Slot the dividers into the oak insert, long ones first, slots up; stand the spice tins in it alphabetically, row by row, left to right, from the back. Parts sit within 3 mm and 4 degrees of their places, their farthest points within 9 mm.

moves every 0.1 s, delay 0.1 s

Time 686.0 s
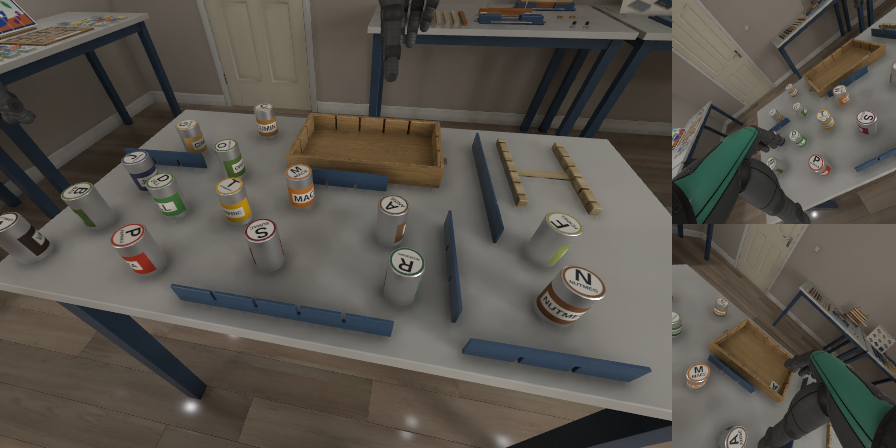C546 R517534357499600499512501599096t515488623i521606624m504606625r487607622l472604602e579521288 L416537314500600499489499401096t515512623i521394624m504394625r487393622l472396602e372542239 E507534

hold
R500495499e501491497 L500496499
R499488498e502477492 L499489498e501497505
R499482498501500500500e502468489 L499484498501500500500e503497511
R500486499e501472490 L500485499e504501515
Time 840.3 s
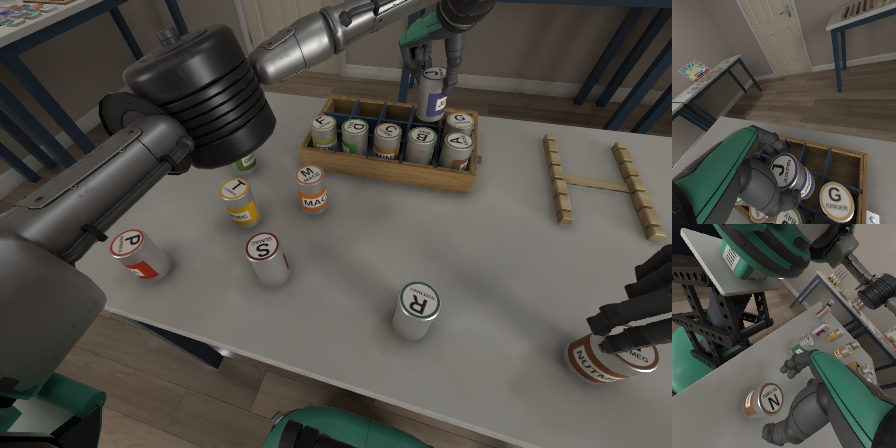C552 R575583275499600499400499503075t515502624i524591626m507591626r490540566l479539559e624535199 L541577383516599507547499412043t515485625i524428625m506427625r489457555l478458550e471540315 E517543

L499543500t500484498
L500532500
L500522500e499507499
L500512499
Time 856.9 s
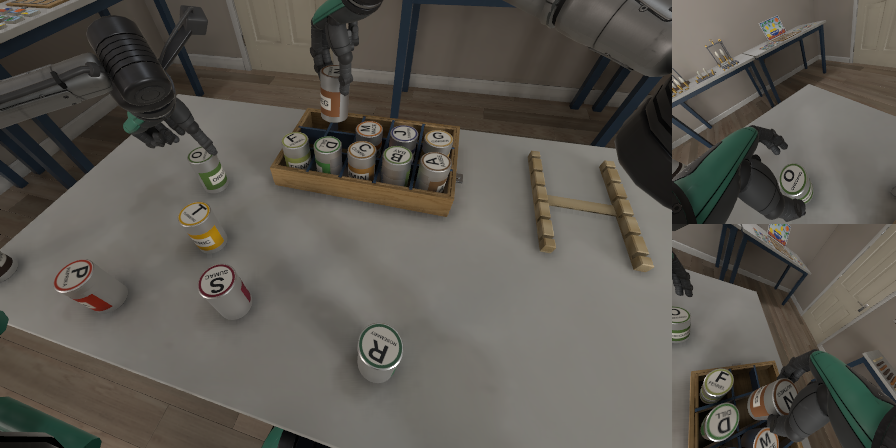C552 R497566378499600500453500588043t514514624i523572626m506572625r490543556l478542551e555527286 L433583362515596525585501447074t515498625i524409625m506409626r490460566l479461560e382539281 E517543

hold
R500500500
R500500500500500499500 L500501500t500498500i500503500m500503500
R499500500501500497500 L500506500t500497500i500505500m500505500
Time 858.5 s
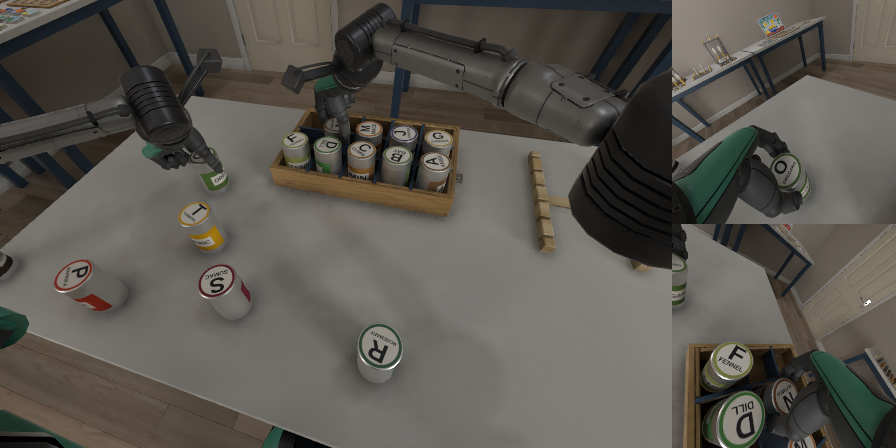C552 R496592379507600503454501589043t515514624i523572626m506572625r490543556l478542551e552538287 L433594362515596525585501447046t515489625i524428626m506427626r490460566l479461560e383541282 E517543

Lt500495500i499501500m500504499
Rt500511499i500495499m500494498 Lt501488499i499502499m500506498r500499498l500500498
R500501500t500503500i500499500m500498500 Lt501482499i499504499m500508498r500500497l501500497
Rt500499500i500501500m500501500 Lt501483498i499506498
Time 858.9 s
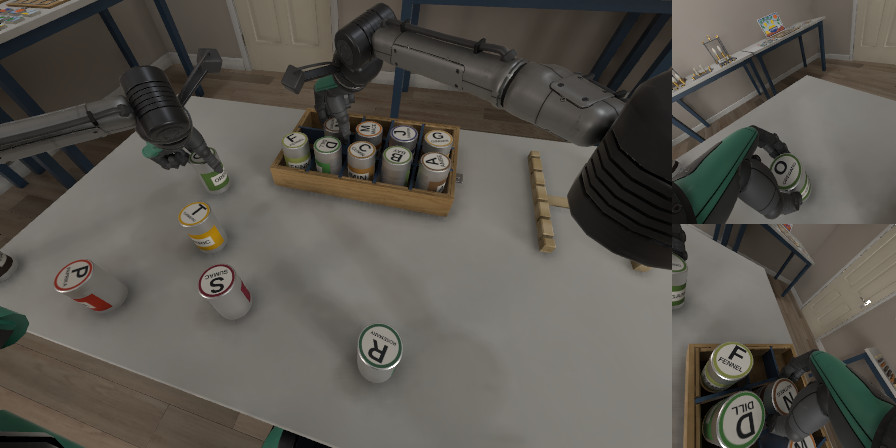C552 R496592379507600503454501589044t515513625i524572626m506572625r490543556l478542551e552538287 L433594362515596525585501447044t515487624i524429626m506428625r490460564l479461558e383541281 E517543

Rt500499500i500502500m500502500 Lt501483498i499508498m500509497r500500497l501499497
Rt500499500i500502500m500502500 L500498500r500500497
Rt500498500i500503500m500502500 L500490500r500500497l500500498
R500498500t500495500i500508500m500508500r500499502l500499501 L503481501r500500497l500500498
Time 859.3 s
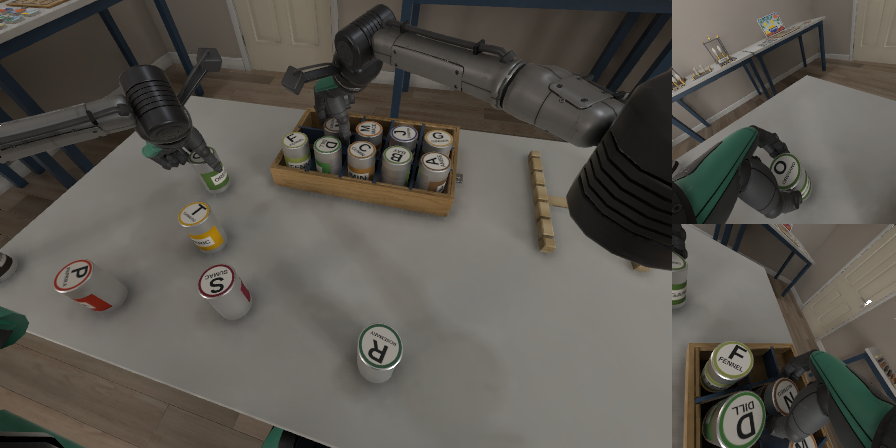C552 R496592379507600502454501589049t515511625i524575626m506574625r490543556l478542551e552538287 L433593362515596525585501447043t515487624i524429625m506429625r490460561l479460555e383540281 E517543

R500491499t500490500i500514500m500513500r500498503 L511472504500503500500
R500482499t500489500i500515500m500515500r500497504l501498505 L521467509500507500500r500499497l500499498
R502476499t500494499r500499506l501499504 L532468515500510500500e514500522
R504476496500498500500t500500499i500504499m501505500r500499505 L539471518500512500500
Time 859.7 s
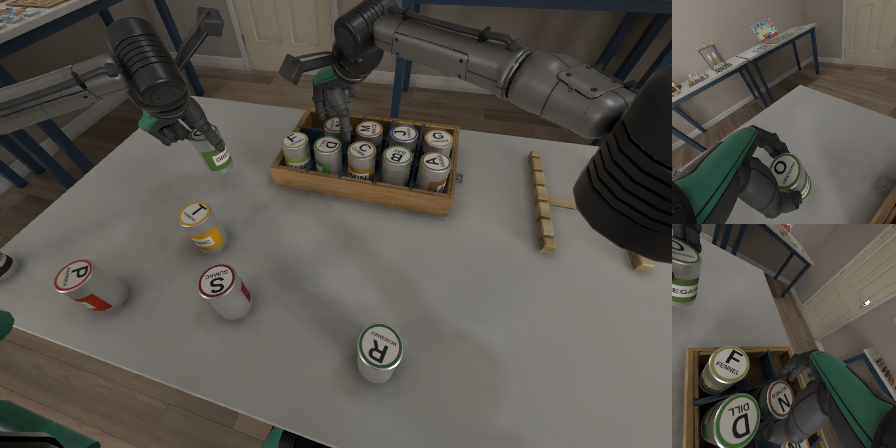C552 R497586379507600503454501589075t515501625i524591626m506590625r490540561l478540555e553535287 L442581366517596524580501440043t515487624i524429625m506429625r491459557l479460552e386541287 E517543

R510483490500496501500t500502500r500500504l500500502 L543472519500514500500t500484498r499499499l500499499
R517491481500494501500 L544474519500514500500
R527493470500490501500r500500502l500500502 L545477520501514500500
R535492461500487501500e564496484 L545482521501514500500r500498499l500499499
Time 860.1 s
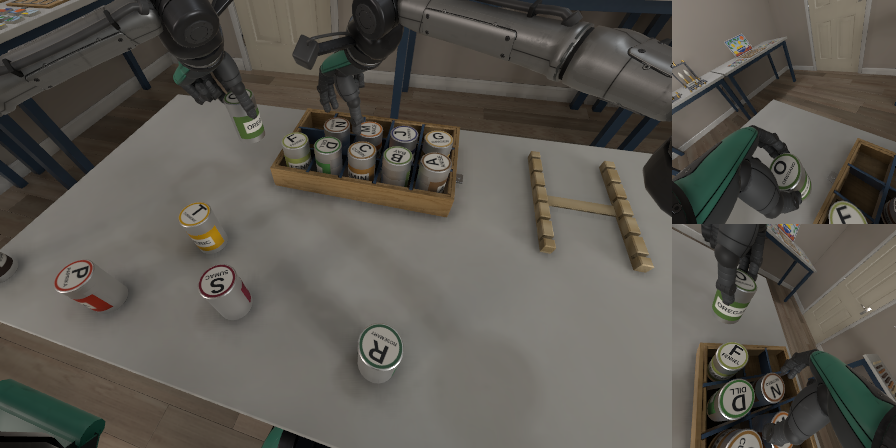C552 R503581371506600504446500584074t515502624i524591625m507591625r490540565l478540557e569533285 L460570374521596519566500425043t515487624i524429625m506429625r490459557l478459552e397542299 E517543

R539492457499486501500l500500502e562497478 L545489521500515500500
R539493457498486501500e556501474 L543495519500514500500
R538492457498485501500l501500501e551504470 L534498515501511500500
R538494456498485501500e546505468 L522501510501507500500
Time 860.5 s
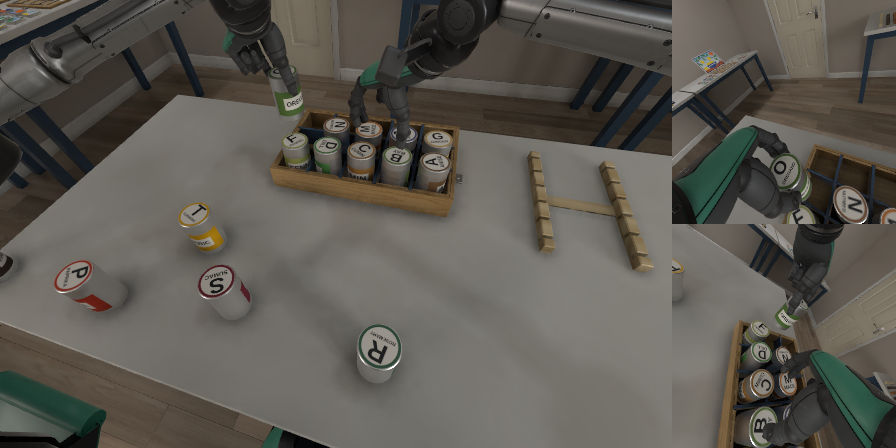C552 R519579353504600504430500571074t515503624i524592625m507591625r490540566l478540559e594532274 L478567382524596514550500413043t515487624i524429625m506429625r490457556l478458551e409542308 E517543

R538493457498486501500e542505466 L510499505
R539494456497486501500e538506464
R539494457497485501500e534506462
R538493458498485501500
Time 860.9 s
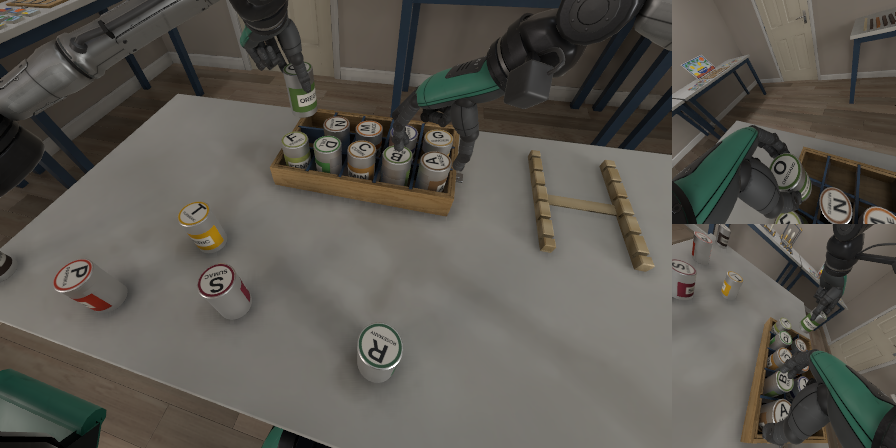C552 R535575335501600502417500555074t515503624i524592625m507591625r490540566l479540559e610534258 L481567384525596514548501412043t515487624i524429625m506429625r490457556l478458551e411542309 E517543

R537495458498486500500
R535495460497487500500
R528495469497489500500
R519496479498492500500
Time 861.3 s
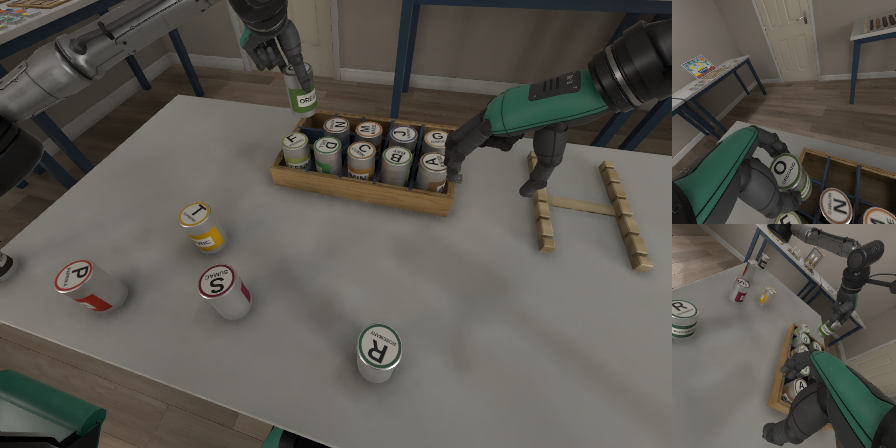C552 R549573319500600500408500539074t515503624i524592625m507591625r490540566l479540559e619536243 L481567384525596514548501412043t515487624i524429625m506429625r490457556l478458551e410542309 E517543

R509499490
hold
R500500500
hold
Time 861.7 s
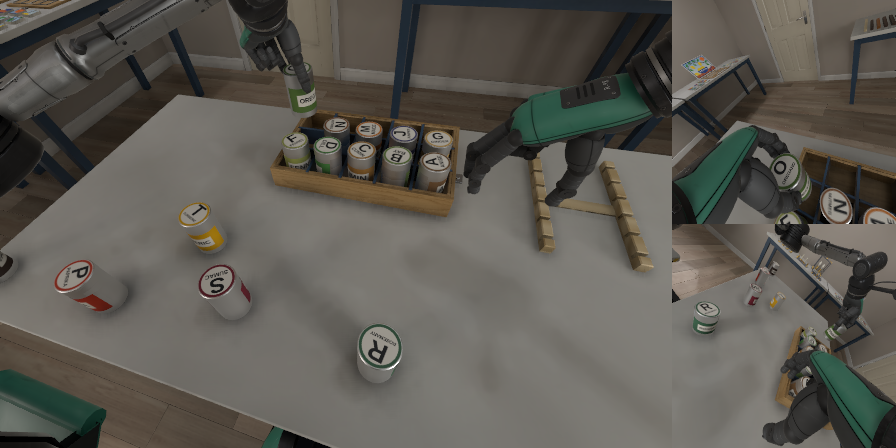C552 R552573316500600499407500536074t515503624i524592625m507591625r490540566l479540559e620537241 L481567384525596514548501412043t515487624i524429625m506429625r490457556l478458551e411542309 E517543

L501501499
L501509500
L501521500499501501500
L500535501
L501543501499501501500e498511497
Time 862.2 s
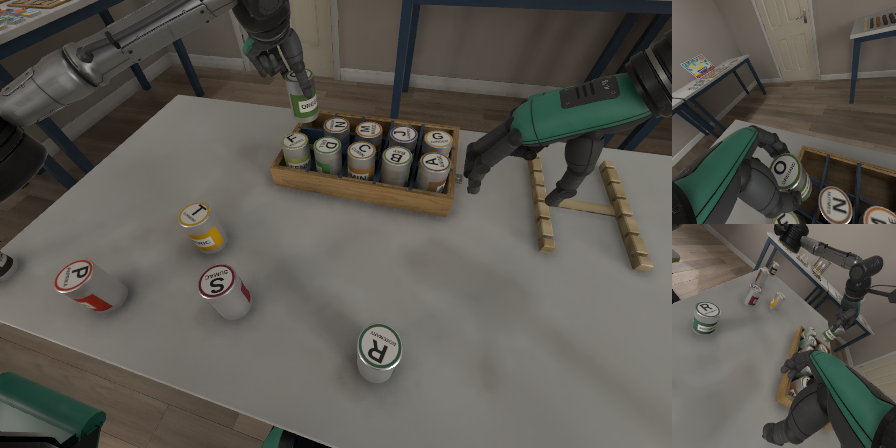C552 R552573316500600499407500536074t515503624i524592625m507591625r490540566l479540559e620537241 L481574384524596513547501412043t515487624i524429625m506429625r490457556l478458551e410545309 E517543

L500542500e499509498
L500534500
L500525499
L500515499
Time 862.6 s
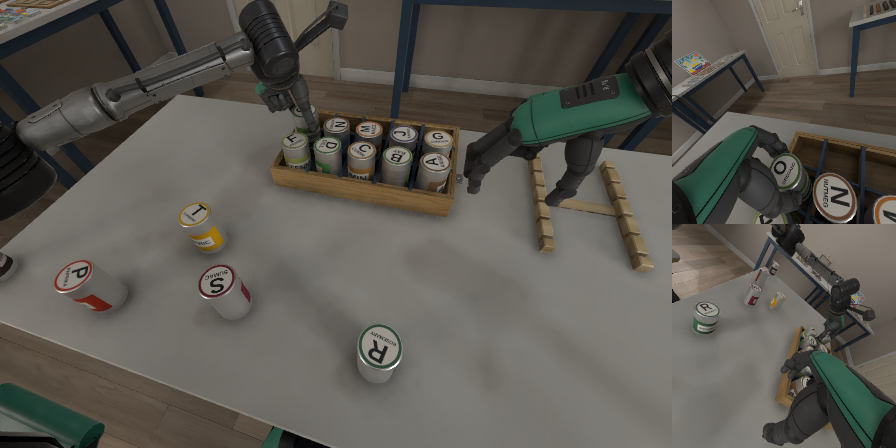C552 R551573316500600499407500536074t515503624i524592625m507591625r490540566l479540559e620537241 L481590384523596513547500412043t515487624i524429625m506429625r490457556l478458551e410549308 E517543

L500506500
hold
hold
hold
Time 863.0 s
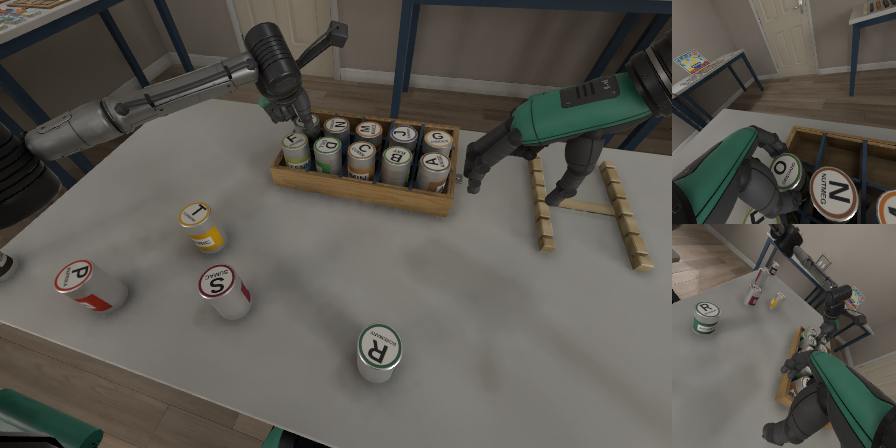C552 R551573316500600499407500536074t515503624i524592625m507591625r490540566l479540559e620537241 L481593384523596513547500412043t515487624i524429625m506429625r490457556l478458551e410550308 E517543

hold
R494501494500496500500 L500501500t501488499i500505499m500507498
R486503487500492500500 Lt500497500i500501500m500502500
R477505479500487500500e499499503 Lt500501500i500499500m500499500
R470507473500483500500 Lt500501500i500498500m500498500
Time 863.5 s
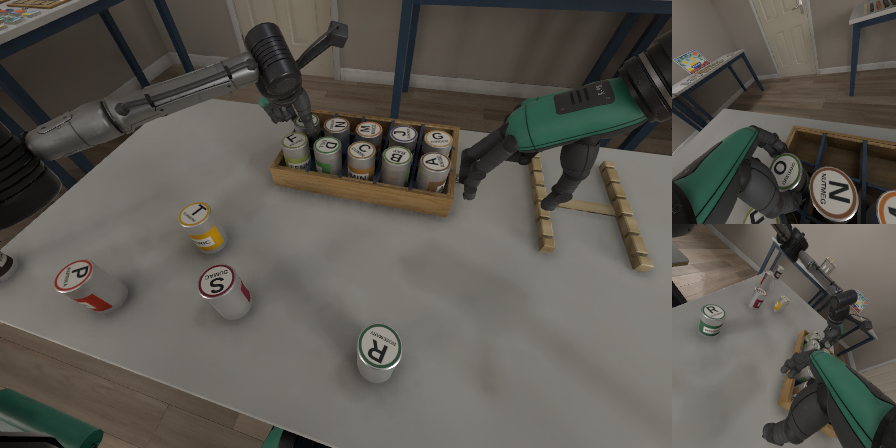C552 R548574312500600499404500528074t515503624i524592625m507591625r490540566l479540559e620537242 L481593384523596513547501412045t515488624i524429625m506428625r490457556l478458551e410550308 E517543

R466508469500481500500 Lt500501500i500498500m500498500
R464508468500480500500 L500499500t500502500i500497500m500498500
R464508467500480500500 L500492499t500506500i500492500m500492500r500501502l500501501
R464508467500480500500e492503516 L500483499t500509500i500486500m500486500r500502504l500501503
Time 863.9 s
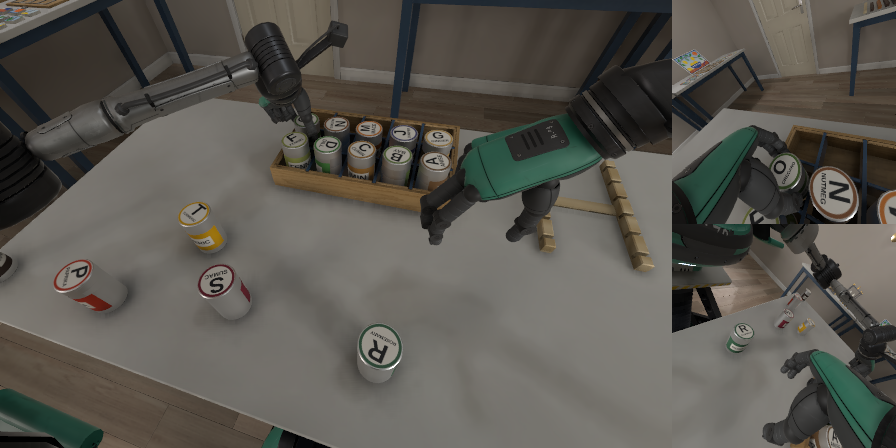C552 R533577299500600499400500500074t515503624i524592625m507591625r490540566l479540559e618539247 L481593384523596513547500412050t515490625i524425625m506425625r490457556l478458551e410550308 E517543

R464508467500480501500e489502519 L499476499t500510500i500485500m500485500r500503505l501503504
R464507467500480501500 L498474498500501500500t500505500r500501506l500501504
R465508468500481500500 L494483493500504501500t500500499
R467507470500482500500 L488492487499507502500t500498500r500500504l500500502
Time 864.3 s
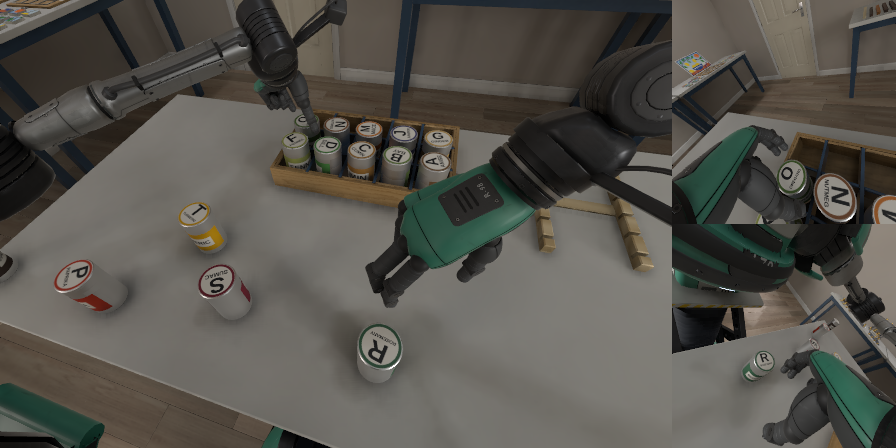C552 R518580285500600500404500471074t515503624i524592625m507591625r490540566l479540559e612540256 L481583383523596513546500411075t515500625i524410625m506410625r490460562l478460555e408547307 E517543

R474506476500486501500 L479498478499512502500m500499500
R482504483500490501500 L473499471499517502500r500500502l501500502
R490502491500495500500 L469500466499519503500r500500501
L468499464499519504500l500500502
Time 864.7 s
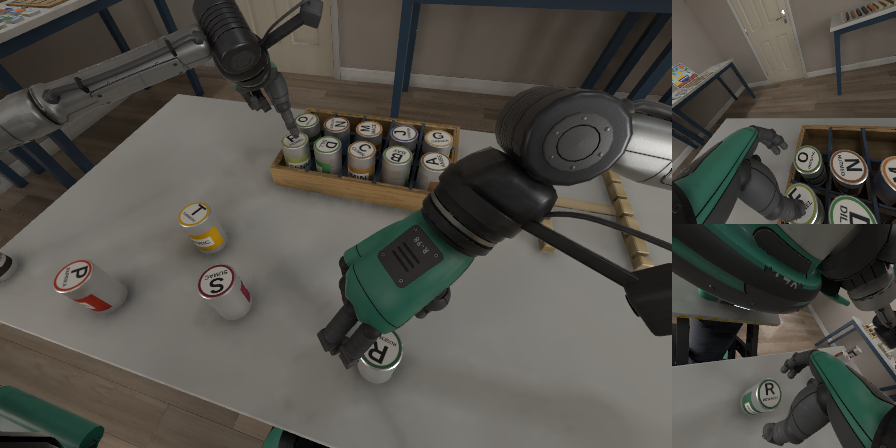C552 R508583276500600500412499453074t515503624i524592625m507591625r490540566l479540559e607542262 L471582373522597507527501404074t515498625i524409625m506409625r490460565l478460557e394544296 E517543

L468500464499520504500
R501499500 L468500464499520503500
L468501464499520503500l501501501
L468500464499520503500
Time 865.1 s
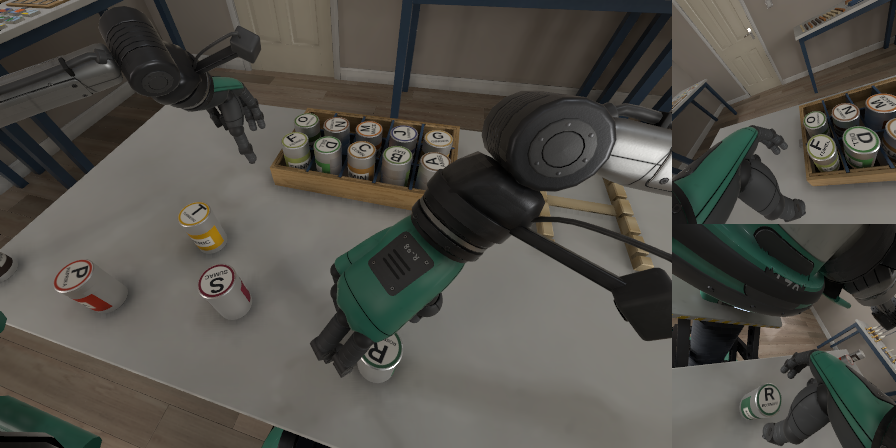C552 R508583276500600500412500453074t515503624i524592625m507591625r490540566l479540559e607542263 L457583357518598501499501400074t515498625i524409625m506409625r490460566l478460559e380536276 E517543

L468500464500519503500
L467500464500519503500e488481446
L467501464500520504500e493485448
L468500465501520503500e497487448
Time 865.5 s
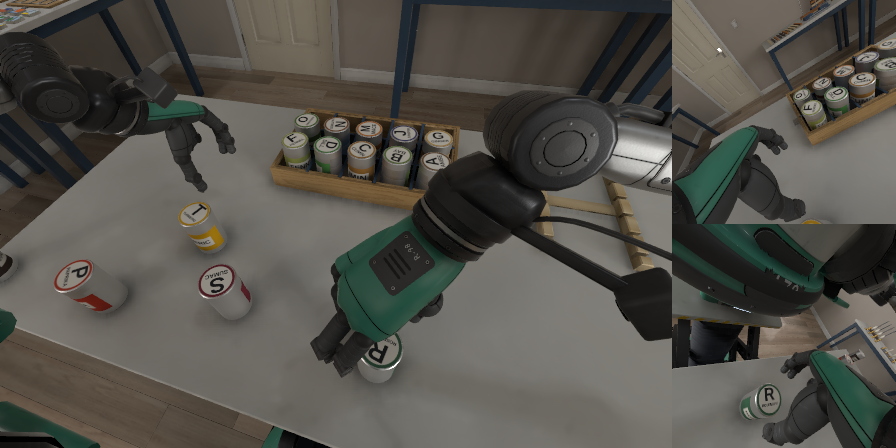C552 R508583276500600500412499453074t515503624i524592625m507591625r490540566l479540559e607542263 L443583342512599497471501404074t515498625i524409625m506409625r490460566l479461560e374528253 E517543

L468500465501520503500e500489448
L468501464501520503500
L467501464501520503500
L467500464501520503500
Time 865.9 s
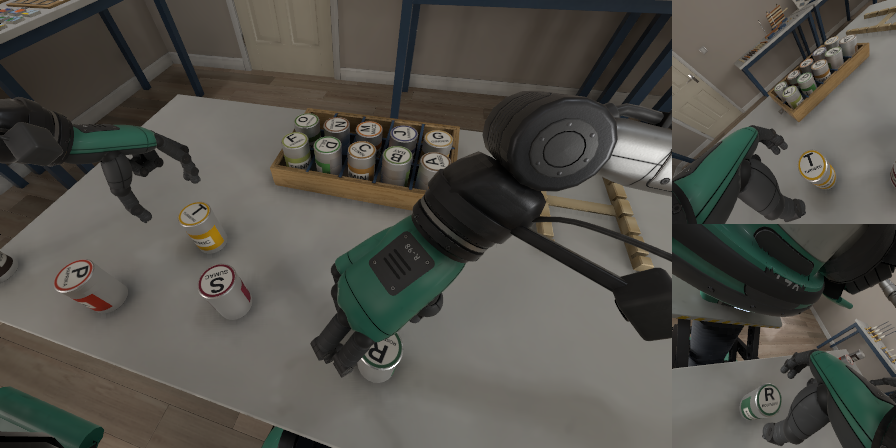C552 R508583276500600499412499453074t515503624i524592625m507591625r490540566l479540559e607542263 L430583327506600496444501417074t515498625i524409625m506409625r490460566l479461560e376525232 E517543

L467500464501520503500
L467501464502520502500
L468501464502519502500e512515467
L470501466501518502500e511515473
